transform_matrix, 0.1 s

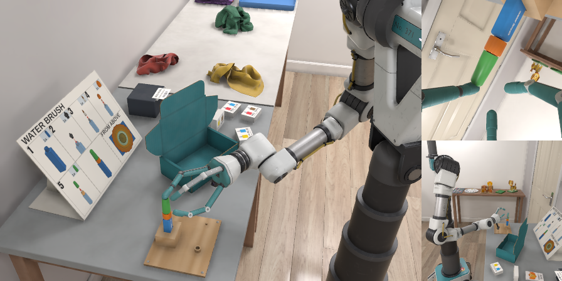R 511 -101 163, 89 45 -2, -45 89 5, 40, tips 0 -26 200, 22 14 199, -23 13 200. Base. Camera 601 629 893, -20 -78 -60, -97 25 0
matrix: -0.042 -0.446 0.894 0.511 0.036 0.894 0.447 -0.101 -0.998 0.051 -0.022 0.163; gripper: 0.040; thumb: 0.000 -0.026 0.200; index: 0.022 0.014 0.199; middle: -0.023 0.013 0.200
base: 0.000 0.000 0.000

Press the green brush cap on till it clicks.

matrix: -0.043 -0.446 0.894 0.511 0.035 0.894 0.447 -0.100 -0.998 0.051 -0.022 0.158; index: 0.023 0.014 0.199; middle: -0.023 0.013 0.199
